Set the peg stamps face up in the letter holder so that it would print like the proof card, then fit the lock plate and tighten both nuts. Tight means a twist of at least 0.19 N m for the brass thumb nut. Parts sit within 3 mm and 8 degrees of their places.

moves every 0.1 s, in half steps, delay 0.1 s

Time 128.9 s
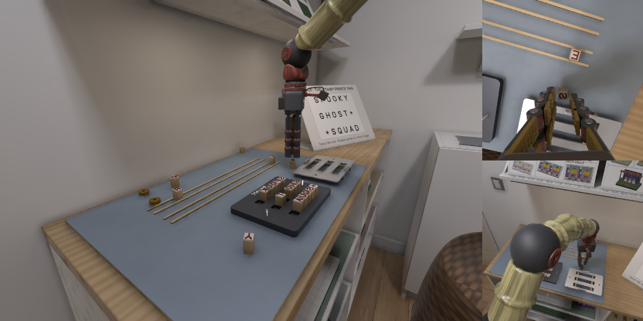C517 R540545422500600500533500594022e593426346

hold
hold
hold
R504504500500500500505
R504512500
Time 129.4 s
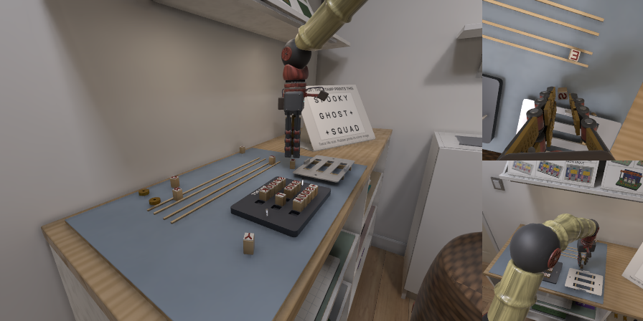C517 R540545423500600500533500594022e593426346

R504518500
R502516498
R504514498
R504512498500500502485
R504510500
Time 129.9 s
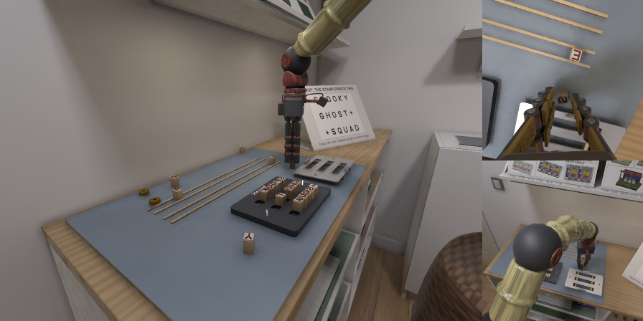C517 R540550423500600500533500594027e592428348

R502506500
hold
hold
hold
hold
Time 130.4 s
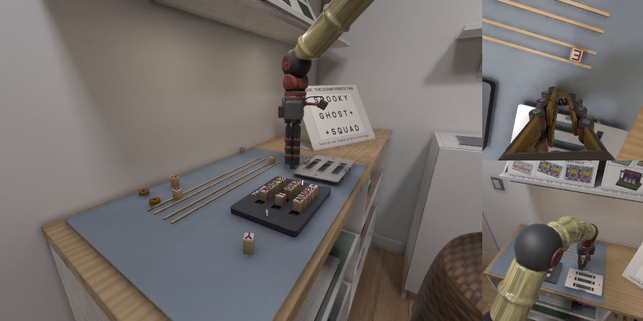C517 R540551423500600500533500594017e592428348

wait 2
R502490498
R502480498
R502462494500496500500
R499450486500492500500
R492448464500480500500
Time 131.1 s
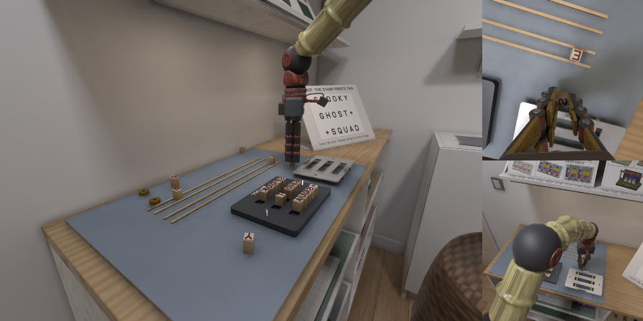C517 R540547422500600500531500595017e593426345

R486458439500466500500
R476476409500448500500
R470488388498436500500
R468496378498428500500
R468496376498426500500
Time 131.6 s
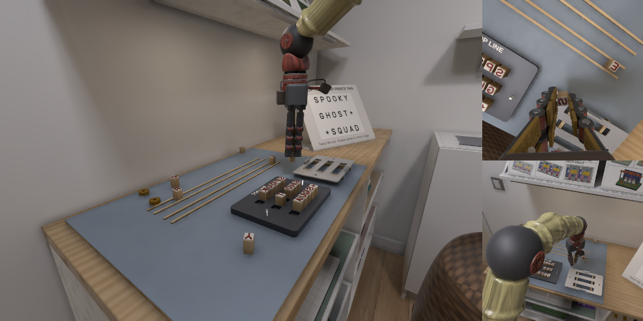C517 R533540399500600501486499599017e597421331

R466498374498424500500
R466498374498426500500
R468498382496430500500
R473498396496438500500
R481498421496454500500
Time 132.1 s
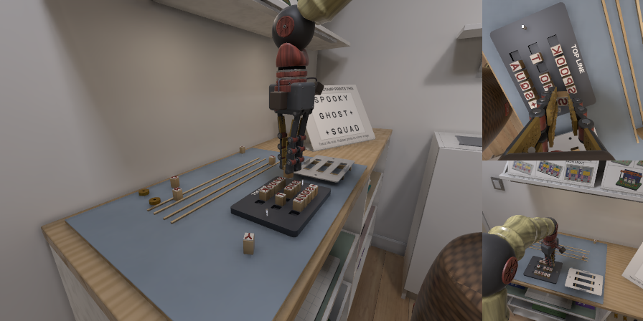C517 R524540371500600501435499576017e601419320

R487498449496470500500
R494504474498484502500
R499512490
R502522498
R502522500498500500500
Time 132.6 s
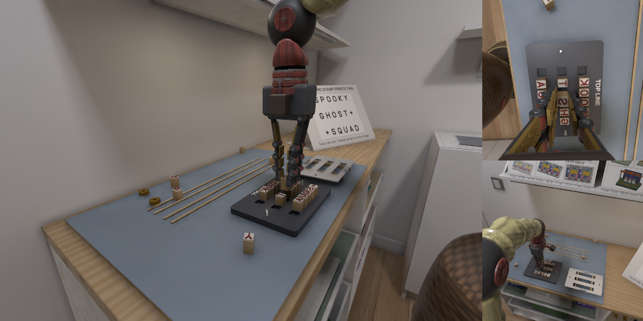C517 R522542362500600500421500562017e601419319

R502516500
R502506498
hold
hold
R504496500
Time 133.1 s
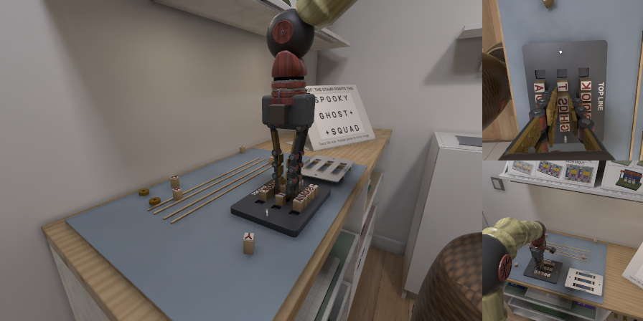C517 R522545361500600500421500561017e600419320

hold
hold
R502500500
R504504498
R504508498
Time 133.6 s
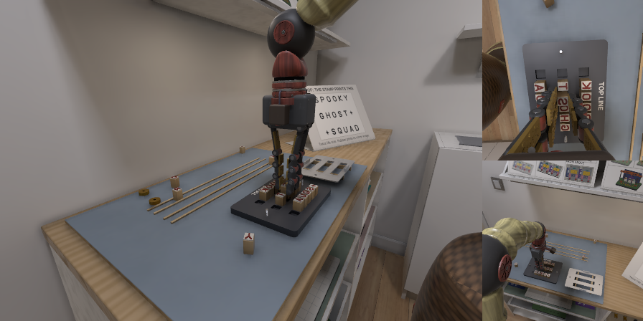C517 R522546361500600500421500562017e599420320

R502506500
R500502502
R500502502
R502504500
R502506500
